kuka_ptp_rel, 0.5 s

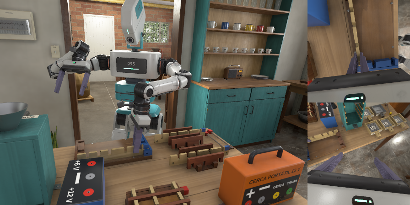R joints 74 48 -48 126 -117 108 62, 492 -215 232, 57 0 -82, 0 -100 0, 128. L joints 85 22 -85 53 -93 83 -29, 629 179 48, 7 -10 -99, -86 -52 -1, 9. Torso joints 351. Base. Camera 1302 382 486, -93 -18 -31, -20 98 4

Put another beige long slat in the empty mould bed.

R: PTP_REL {A1 0.00, A2 0.05, A3 0.04, A4 0.11, A5 0.04, A6 0.03, A7 0.06}
L: PTP_REL {A1 1.21, A2 0.49, A3 0.32, A4 0.89, A5 0.39, A6 1.31, A7 0.45}
L: GRIP(23.4)
